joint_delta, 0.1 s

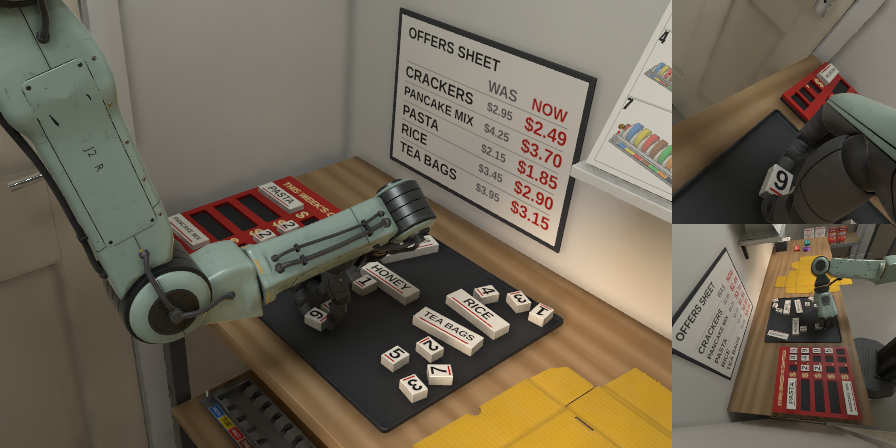R joints -11 8 88 37 -107 -102, 425 182 25, -1 2 -100, -50 86 2, 16, tips 19 32 150, 20 82 151, 8 52 89, -13 48 80. Torso joints 788. Camera 100 -685 775, 32 78 -53, 93 -36 2

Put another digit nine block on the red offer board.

R500500512502491507497t500502499i500498499m500500498r500500498
